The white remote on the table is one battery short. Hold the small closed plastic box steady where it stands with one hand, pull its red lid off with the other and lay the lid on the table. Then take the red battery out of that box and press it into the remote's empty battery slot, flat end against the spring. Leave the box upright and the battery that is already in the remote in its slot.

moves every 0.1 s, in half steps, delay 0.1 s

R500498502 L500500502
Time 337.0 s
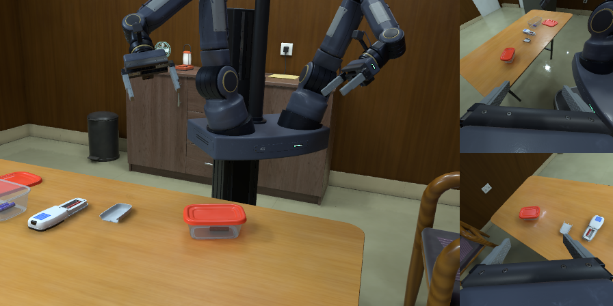C518 R452553526535565433407517468110e479470608 L572551554426561471478519596110e608474637

R500504502 L500504502
R500516502e500518500 L500516502e500516500
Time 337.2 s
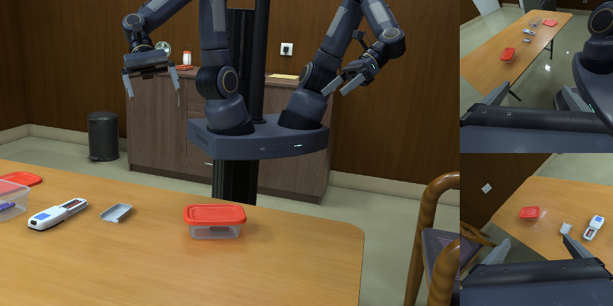C518 R452553526535565433407517468110e479470608 L573551554426561471478519596110e608474637

R500532502e500536500 L499532502e500534502
R500546502e500544498 L499544502e500544500
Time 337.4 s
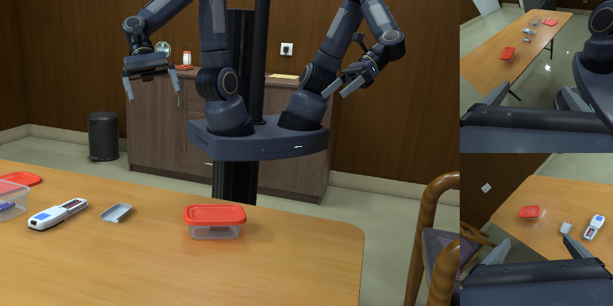C518 R452556526535566433407517468110e479471608 L573553554426561471478519596110e608475636

R498550500e495542495 L500550502e501544496
R498548500e495542495 L500548500e501542496
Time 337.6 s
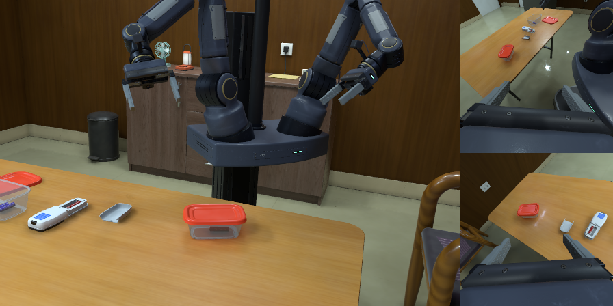C518 R453561526535566433407517468110e479475608 L572559554426561471478519596110e608480636

R500540502e500542500 L500542500e500542498
R501542504e500542502 L500542502e500542500
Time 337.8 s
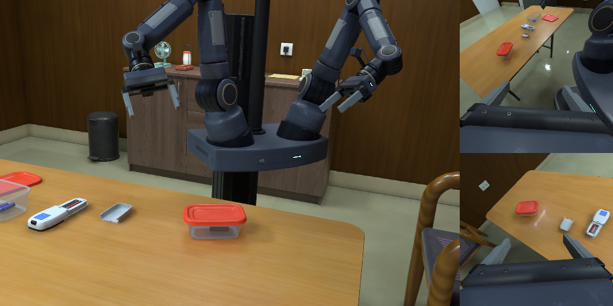C518 R452566526535565433407517468110e478480607 L572564553426561471478519596110e608484636

R500540502e500542502 L500540502e500542502
R500540502e500544500 L500540502e500542502
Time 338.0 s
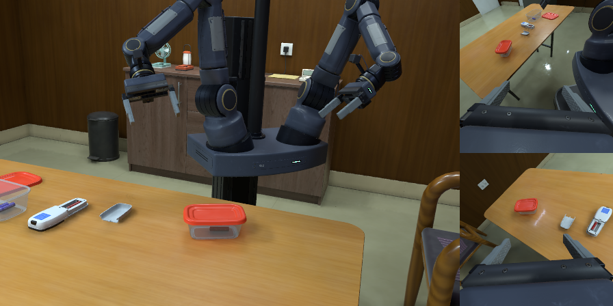C518 R452570526535566433407517468110e478484607 L572568554426561471478519596110e608489636

R500532500e505542503 L500534502e499542504
R500518502e508534506 L500520502e498532509
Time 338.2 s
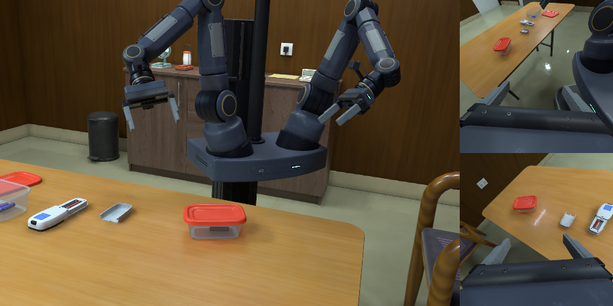C518 R452575526535565433407517468110e478489607 L573573554426561471478519596110e608493636

hold
hold
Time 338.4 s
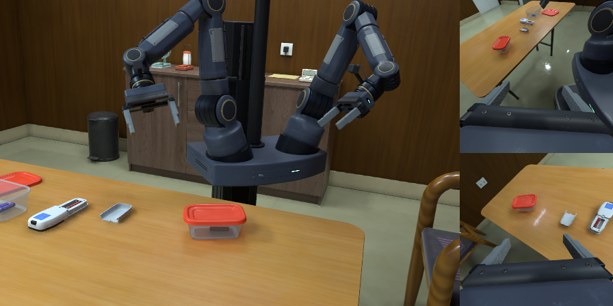C518 R453576526535565433407517468110e480493608 L573574554426561471478519596110e608498637

hold
hold
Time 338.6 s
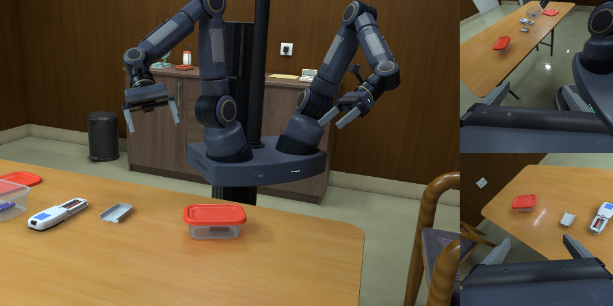C518 R453576526535565433407517468110e480493608 L573574554426561471478519596110e608498637

hold
R509504487498492500500 L488506484500498502500
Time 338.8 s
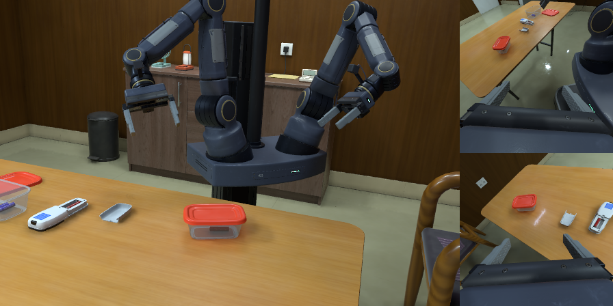C518 R453576526535565433407517468110e480493608 L573574554426561471478519596110e608497637

R520508472498482500500 L475514465501498504500
R529514458496474501500 L462524448501496506500
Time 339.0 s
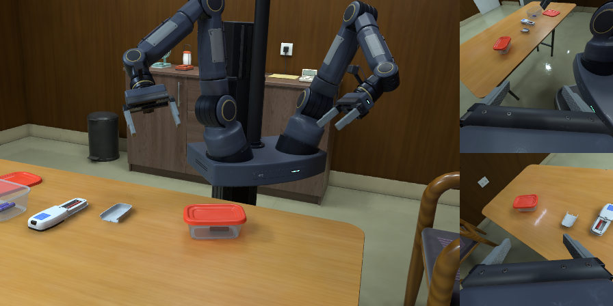C518 R454577524538565434408517464110e479493608 L571575551426560471477519596110e608498635

R537516450494468501500 L456528437502494508500
R540516447494464501500 L450530432502494508500
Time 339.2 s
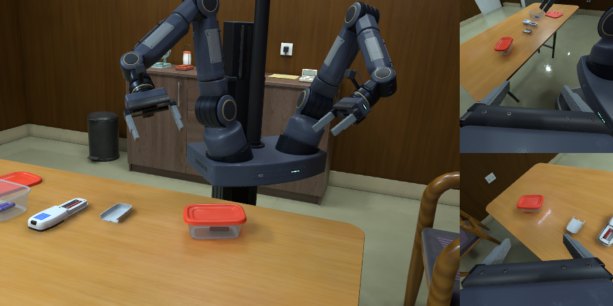C518 R457578519544564438412516454110e474494604 L567578545425559470476517595110e608499629

R542516444497462503500 L450530430502494508500
R540516447495464503500 L450530430502494508500
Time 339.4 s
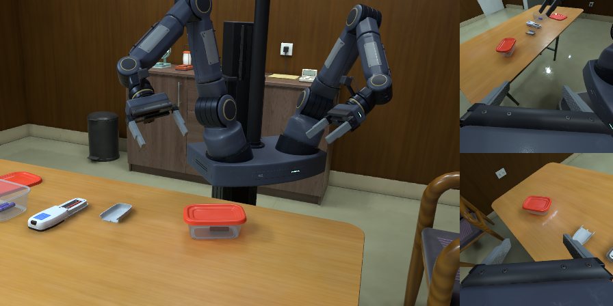C518 R461580513552564443420514442110e469495598 L561581538424557469473516595110e607501621

R540516447494464501500 L452530430502494508500
R540516447494462501500 L449530428502494508500
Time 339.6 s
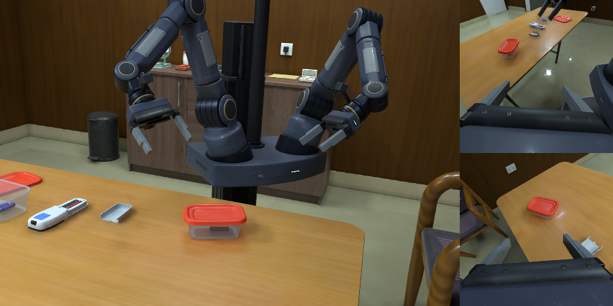C518 R466582507558564449428512432110e465496592 L556585530423555469471514595110e606503613

R540516447494462501500 L449532426502494508500
R539516449494464501500 L450530430500494508500
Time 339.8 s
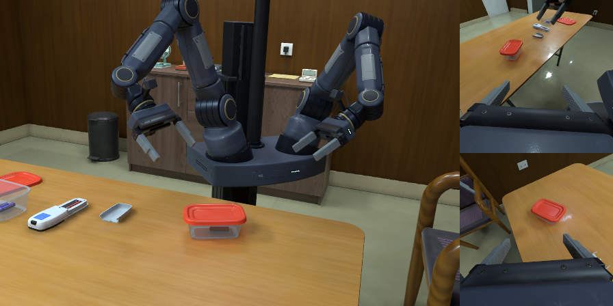C518 R470584501565563457438511422110e461499584 L550588522422553468469512594110e605507604

R539516449494466501500 L452530430500494508500
R540516447494464501500 L451530428502494510500
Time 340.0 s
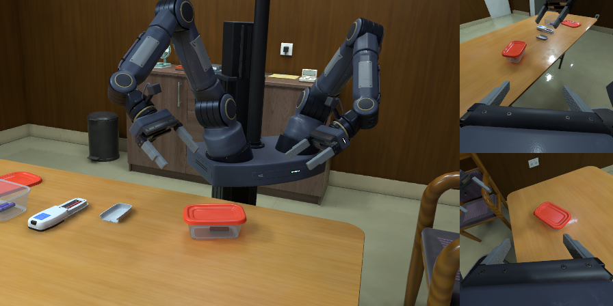C518 R474586496570563465449509414110e458502577 L545591515421551467467511594110e603512597

R538516447494464501500 L451530428502492510500
R537516448496464501500 L452530430502492508500
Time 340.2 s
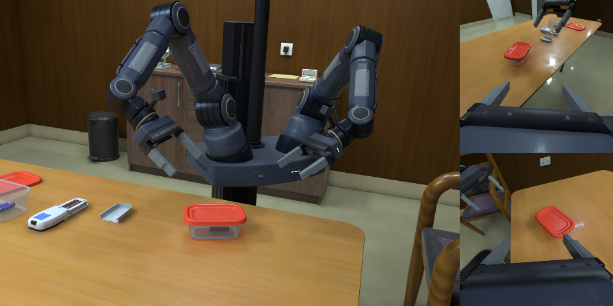C518 R478588490573563474461507408110e456506569 L540595507420549466465508593110e601517589

R538516447494464501500 L449530428502494508500e461556442
R538516447495464503500 L449530428502494508500e457560443
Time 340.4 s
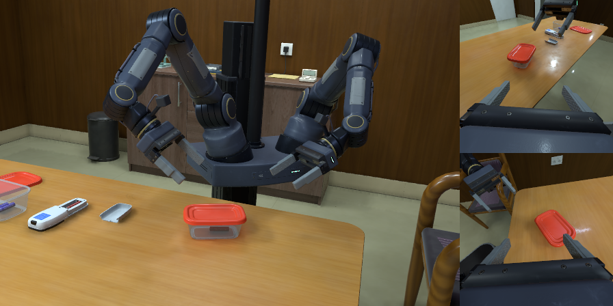C518 R482590484576563483474506404110e455511561 L534598499419547464462506593110e598522583

R539516449495464503500 L451530428500494508500e460566448
R535516450494464501500 L454528431500494508500
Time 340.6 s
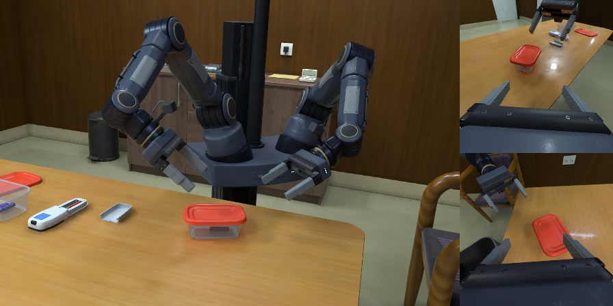C518 R486592478577563492487504401110e454517553 L529602491419545463461504592110e593529577

R533516451494466501500 L455526433502494508500
R529512458496470501500 L459522444502494508500
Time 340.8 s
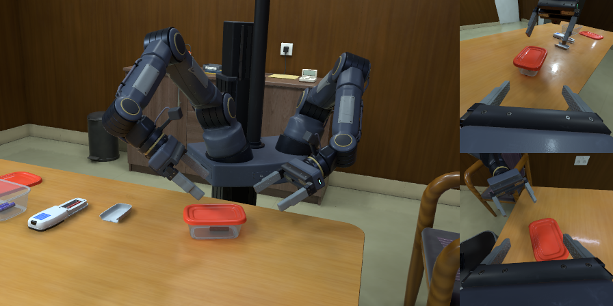C518 R489594472577564501500502400110e456524545 L524605484418543462459502591110e589536572

R523508469496478501500 L471516458499494506500
R513504486498488500500 L484506477
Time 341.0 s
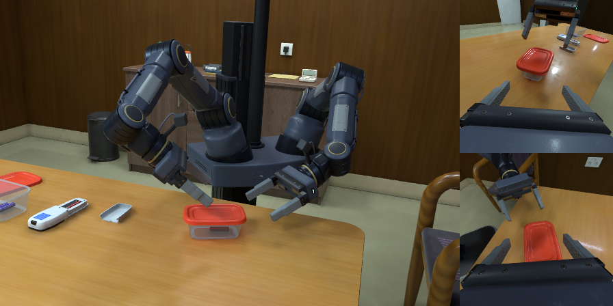C518 R492595468576564509511501401110e458531538 L519608478418542461457500590110e585543568

R506500499
L500498502500500500500
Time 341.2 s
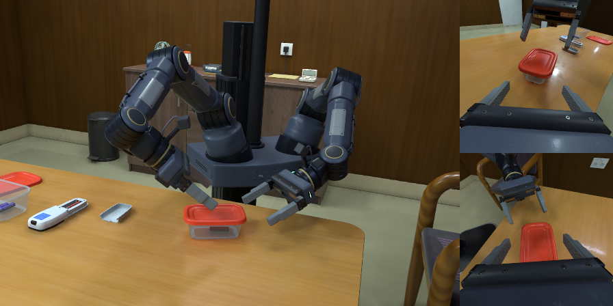C518 R493596467576564511514500401110e459535535 L518608476418541460456500590110e583546567

hold
hold
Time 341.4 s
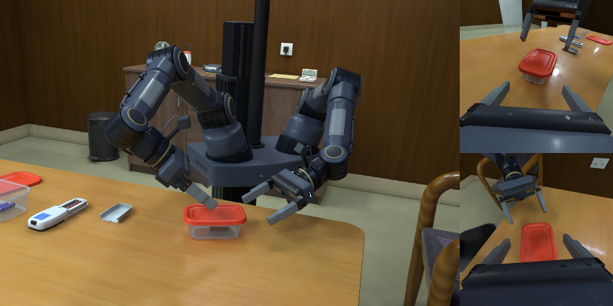C518 R493596467576564511514500401110e459535535 L518608476418541460456500590110e583546567

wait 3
L503496503
R500496502
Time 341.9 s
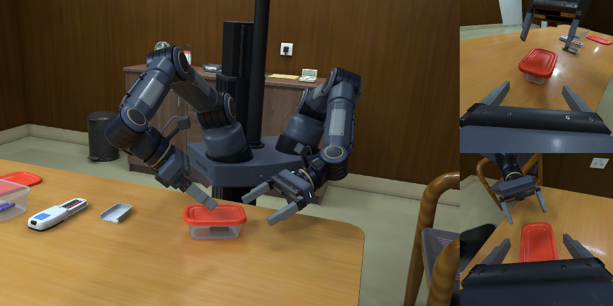C518 R493596467576564511514500401110e459535535 L518609476418541460456500590110e583547567

R501494504
hold
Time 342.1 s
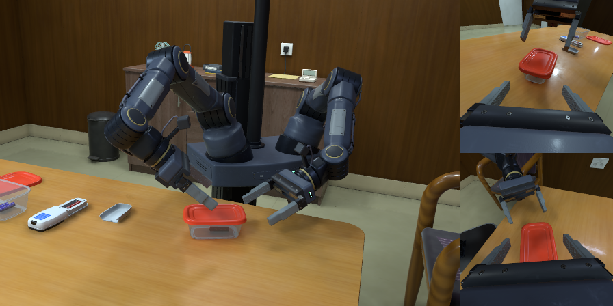C518 R493596467576564511514500401110e459535535 L518608476418541460456500590110e583546567

L501496504
hold
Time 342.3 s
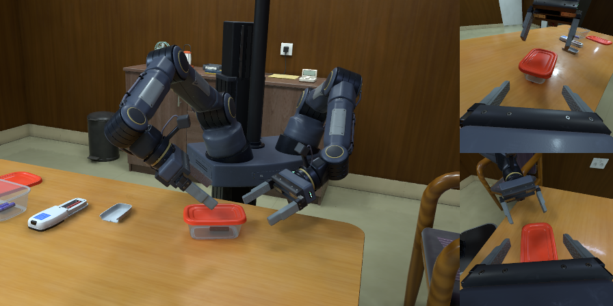C518 R493595467576564511514500401110e459534535 L518608476418541460456500590110e583546567

R502500501 L498498500
R509508502 L486508493500502500500
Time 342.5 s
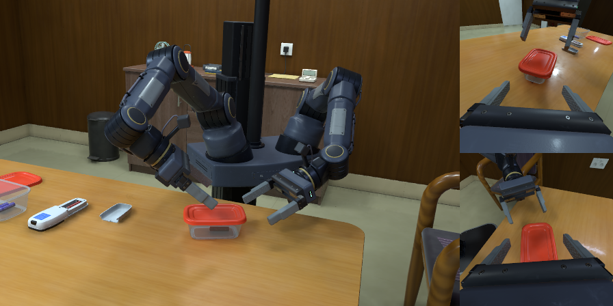C518 R493595467576564511514500401110e459534535 L518608476418541460456500590110e583546567

R516518504 L470518487
R520526505 L458524481500504500500
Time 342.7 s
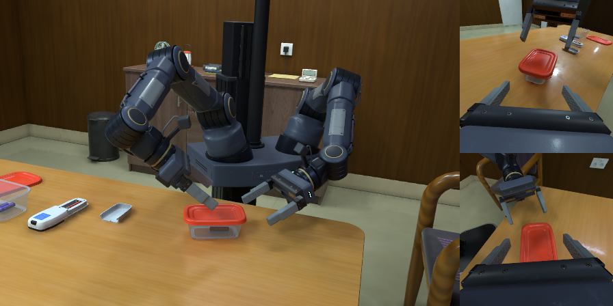C518 R494596467576564511514500401110e459535535 L517609475418541461457500590110e582548566

R522528507 L456524480498504500500
R524528506 L458518481498504500500
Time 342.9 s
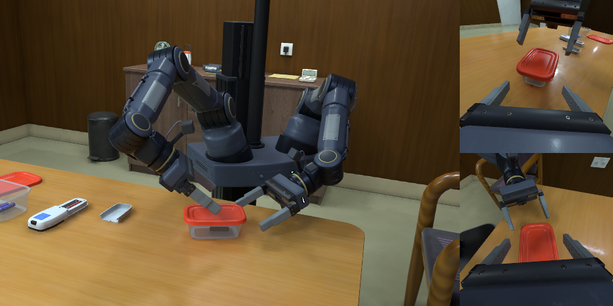C518 R496600467576564511514500401110e460535534 L511612473417541462459500591110e576556564

R524528506 L463512484
R522524505 L466506488500500500500
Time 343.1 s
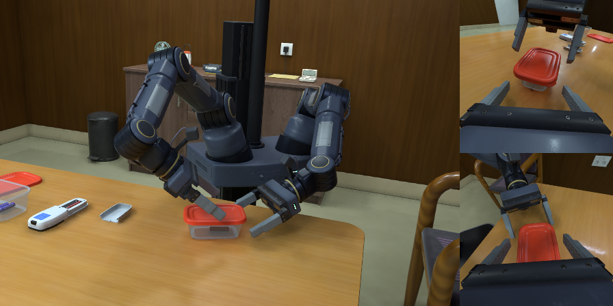C518 R498603468576564511514500401110e460535534 L508614471416541463460500592110e574559563

R520522505 L468504489
R511512503 L482500494
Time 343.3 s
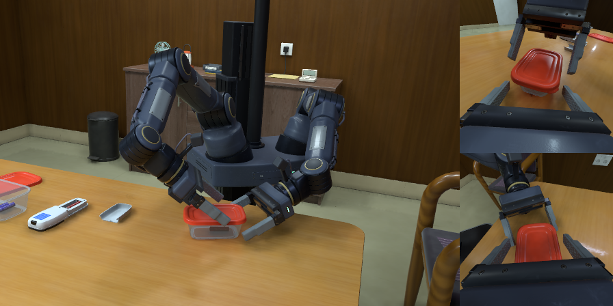C518 R501606468576564511514500401110e461536533 L504615469416541463460500592110e571563563

hold
R500498502
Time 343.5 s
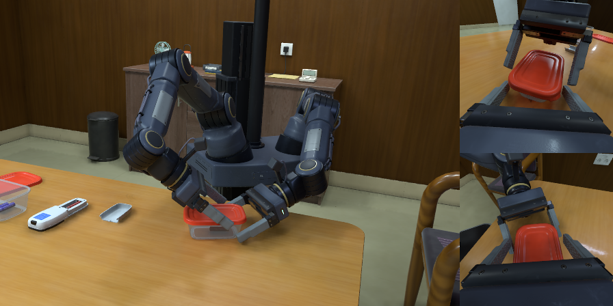C518 R502607468576564511514500401110e461536533 L502615468416541464460500592110e569566562

R501498504500502500493 L500496502500500500493
hold
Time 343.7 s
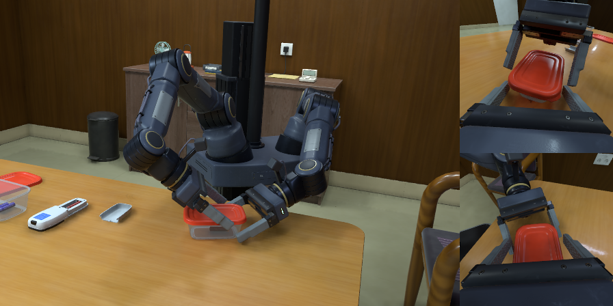C518 R502607468576564511514500401110e461536533 L502615468416541463460500592110e569566562

L501498504
hold
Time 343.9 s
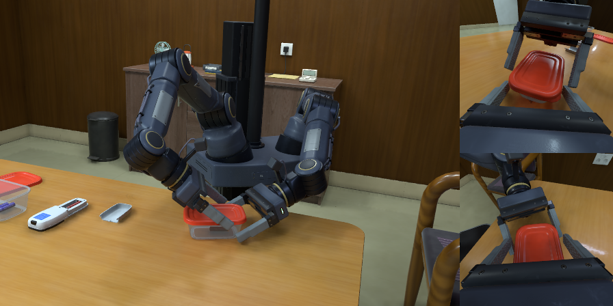C518 R502607468576564510513500401110e461536533 L502615468416541463460500592110e568567562

R500498502498500500493 L503498503498500500493
hold
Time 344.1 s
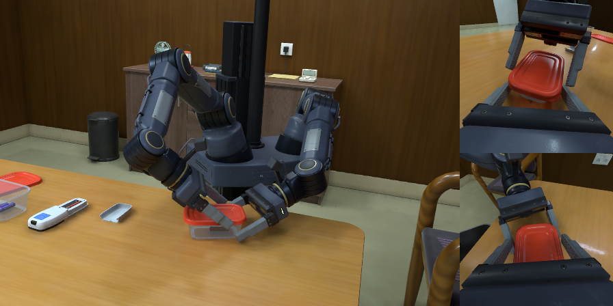C518 R502607468576564510513500401103e461536533 L502615468416541463460500592103e568566562

R500498502500500500493 L500498502500500500493
hold
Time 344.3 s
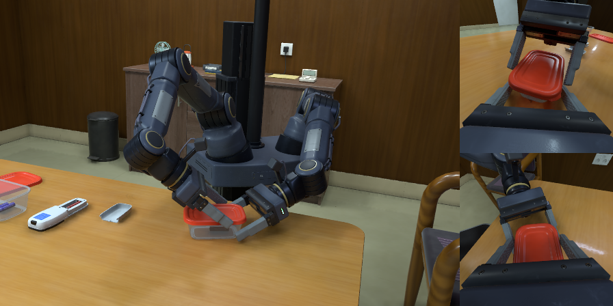C518 R502607468576564510513500401096e461536533 L502615468416541463460500592097e569566562

R500498502500500500493 L501498504500500500493
hold
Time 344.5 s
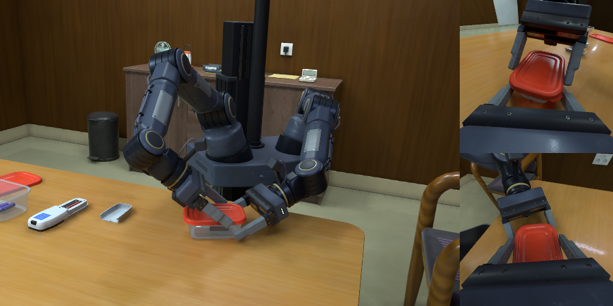C518 R502607468576564510513500401093e461536533 L502615468416541463460500592090e568567562

L501496504500500500493
hold
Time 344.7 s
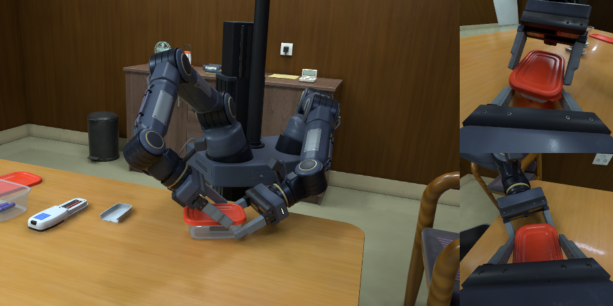C518 R502607468576564510513500401093e461536533 L502615468416541463460500592083e569566562

L499498504500500500493
hold
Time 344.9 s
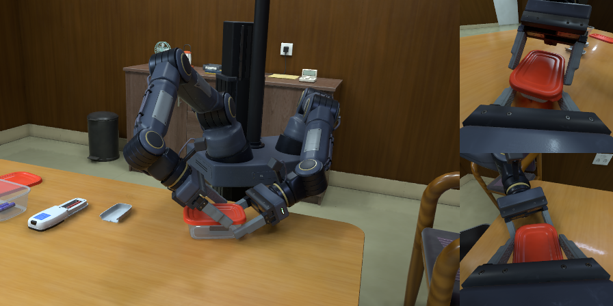C518 R502607468576564510513500401093e461536533 L502615468416541463460500592077e569566562

L501498504500500500493
L501498504500500500504
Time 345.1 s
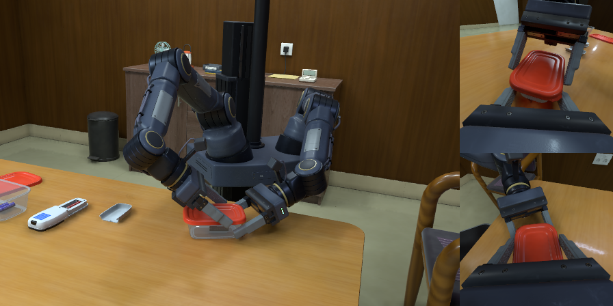C518 R502607468576564510513500401093e461536533 L502615468417541463460500591076e569566562

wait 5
R502496501
R502492501
R502490501
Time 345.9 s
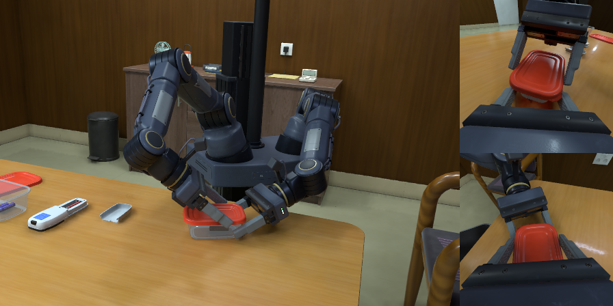C518 R502607468576564510513500401093e461536533 L502615468417541463460500591076e569566562

R500488502
R500488502
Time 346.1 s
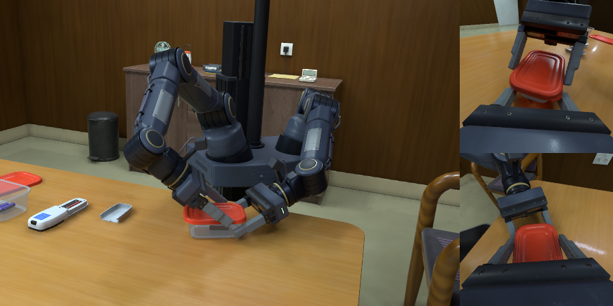C518 R502607468576564510513500401093e461536533 L502615468416541463460500591076e569566562

R500488502
R500492502
